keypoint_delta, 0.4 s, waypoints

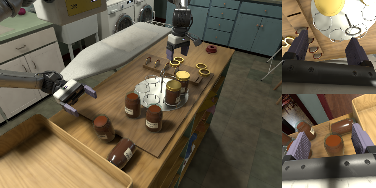R -206 466 532, 84 16 -53, -55 20 -81, 87. L 176 436 853, 1 100 0, -85 0 -53, 79. Base. Camera 658, 0 62 78, 100 0 0

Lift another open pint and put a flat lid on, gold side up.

R500500500 L523593633522499477478500527
